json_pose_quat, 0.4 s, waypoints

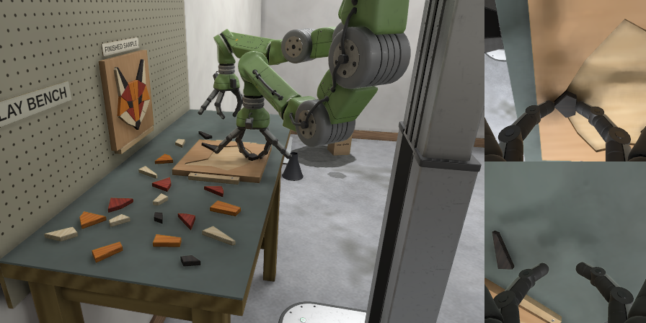R 493 -412 65, 0 0 -100, -68 -73 0, 126, tips 18 -103 128, 18 106 126, -18 21 146, -18 -29 147. L 332 -97 33, 0 0 -100, 100 2 0, 126, tips 18 104 128, 18 -106 126, -18 -21 147, -18 21 147. Base. Camera 142 895 449, 20 -90 -39, -98 -22 0
{"right": {"position": [0.493, -0.412, 0.065], "rotation": [0.001, -0.930, 0.367, 0.001], "gripper": 0.126, "thumb": [0.018, -0.103, 0.128], "index": [0.018, 0.106, 0.126], "middle": [-0.018, 0.021, 0.146], "ring": [-0.018, -0.029, 0.147]}, "left": {"position": [0.332, -0.097, 0.033], "rotation": [0.001, -0.699, -0.715, 0.001], "gripper": 0.126, "thumb": [0.018, 0.104, 0.128], "index": [0.018, -0.106, 0.126], "middle": [-0.018, -0.021, 0.147], "ring": [-0.018, 0.021, 0.147]}, "base": [0.000, 0.000, 0.000]}

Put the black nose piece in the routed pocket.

{"right": {"ring": [-0.018, -0.030, 0.147]}, "left": {"position": [0.330, -0.097, 0.034], "middle": [-0.018, -0.024, 0.147], "ring": [-0.018, 0.025, 0.147]}}
